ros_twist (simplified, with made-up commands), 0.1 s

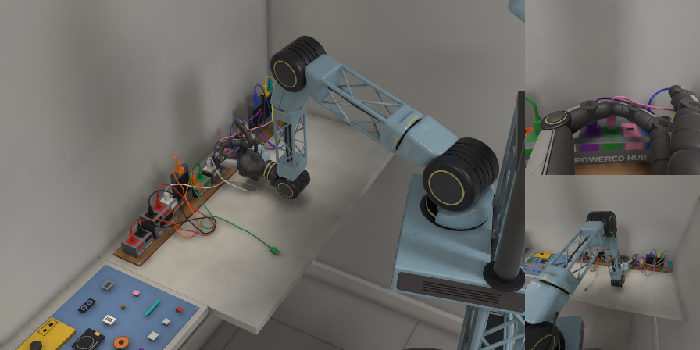R 789 -387 915, 94 -33 9, -33 -94 -1, 0, tips 0 -12 159, 30 101 174, 0 7 162, -30 100 174. Base. Camera 122 1434 2290, 22 -76 -61, -96 -27 -2

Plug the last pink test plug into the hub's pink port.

twist: {linear: {x: 0.000, y: 0.000, z: 0.000}, angular: {x: 0.00, y: 0.00, z: 0.00}}
gripper: {position: 0.000}
thumb: {thumb_x: 0.000, thumb_y: 0.000, thumb_z: 0.000}
index: {index_x: 0.000, index_y: 0.000, index_z: 0.000}
middle: {middle_x: 0.000, middle_y: 0.000, middle_z: 0.000}
ring: {ring_x: 0.000, ring_y: 0.000, ring_z: 0.000}
cmd_vel: {linear: {x: 0.000, y: 0.000}, angular: {z: 0.00}}
